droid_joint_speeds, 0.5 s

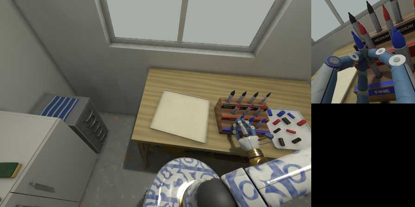R joints 65 58 2 130 104 92 -39, 438 -215 121, 98 20 2, 13 -50 -85, 7, tips 0 -8 146, 16 10 148, -7 3 146. Torso joints 534. Base. Camera 14 161 751, 61 8 -79, 13 -99 0

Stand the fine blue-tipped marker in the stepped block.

[0.00, 0.08, 0.00, -0.04, -0.01, 0.01, -0.04, 1.00, 0.000, 0.000, 0.000, 0.000, 0.000, 0.000, 0.000, 0.000, 0.000, 0.000, 0.000, 0.000, 0.000]
